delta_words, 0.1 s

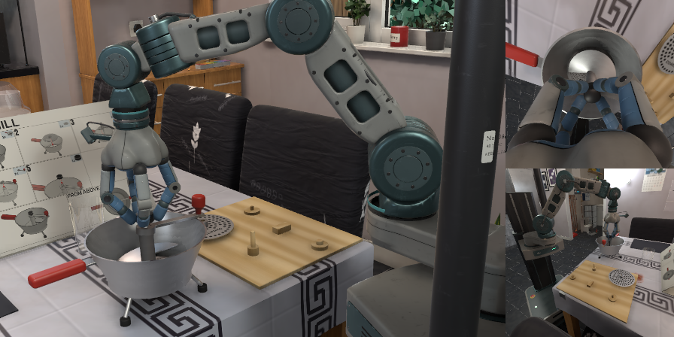R -205 386 934, 1 100 1, 94 -1 33, 25, tips 0 -16 156, 22 0 155, 0 28 157, -22 0 155. Camera 550, -1 31 95, 100 3 0

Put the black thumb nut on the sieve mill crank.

R right 2 away 1 tipaway 0 open 4t500497500i503500500m500503500r497500500
